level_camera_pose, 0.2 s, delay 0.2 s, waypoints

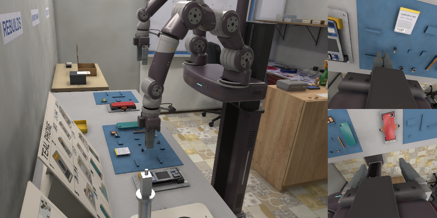R -99 250 1360, 0 100 0, -32 0 95, 94. L -27 478 880, -1 100 0, -32 -1 95, 8. Base. Camera 534, 2 35 94, 100 -6 0
R475563590500600500468500595094 L493620470499600500468499595008 B500500500

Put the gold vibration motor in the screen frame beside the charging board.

L507620450500600499468501595008 B501499500
